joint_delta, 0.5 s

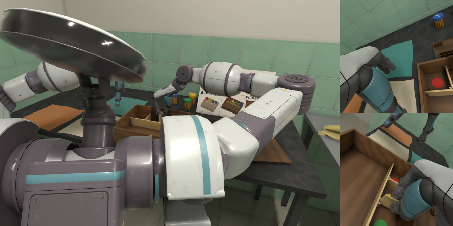R joints -35 122 76 108 111 -51 -21, 736 -173 863, 0 2 -100, 43 90 2, 0, tips 21 46 153, 30 65 155, 5 66 154. L joints 127 36 -70 113 60 -97 70, 758 39 947, 0 0 -100, -100 0 0, 119, tips 22 14 152, 30 -130 154, 6 -130 154. Torso joints 225. Base. Camera -237 -115 1334, 90 -9 -43, -9 -100 3

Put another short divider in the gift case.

R485499490503487520497500t506534484i498476488m502488493
